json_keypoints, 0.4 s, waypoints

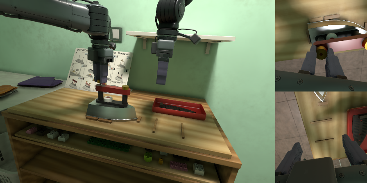R 298 -186 215, 0 0 -100, 100 3 0, 94. L 316 61 173, 0 0 -100, -33 -95 0, 24. Base. Camera -204 -221 321, 92 22 -31, 25 -97 7
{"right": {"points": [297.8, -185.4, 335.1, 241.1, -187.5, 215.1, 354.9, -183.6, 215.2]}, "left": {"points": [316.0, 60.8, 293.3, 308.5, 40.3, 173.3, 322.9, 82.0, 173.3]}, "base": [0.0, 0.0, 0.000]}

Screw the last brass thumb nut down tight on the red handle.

{"right": {"points": [298.4, -184.7, 335.2, 241.7, -186.8, 215.2, 355.5, -182.9, 215.3]}, "left": {"points": [315.8, 61.3, 288.5, 312.4, 51.5, 168.5, 318.9, 70.4, 168.5]}, "base": [0.3, 0.2, -0.001]}
